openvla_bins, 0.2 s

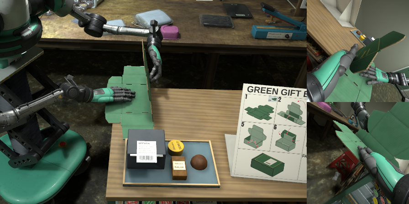R -173 21 1314, 26 64 73, 86 -50 13, 30, tips 56 104 74, 27 143 97, 4 154 102, -18 145 97, -40 122 85. L -51 -133 1314, -70 63 -33, -71 -59 39, 0, tips 56 -104 74, 21 -106 124, 5 -109 122, -12 -107 121, -35 -112 97. Base. Camera 1639, 6 -77 -64

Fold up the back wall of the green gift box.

128 128 128 128 128 128 38 128 128 128 128 128 128 128 128 128 128 128 128 128 128 128 122 134 127 139 153 115 1 128 128 128 128 128 128 127 130 130 128 128 128 128 128 128 128 128 128
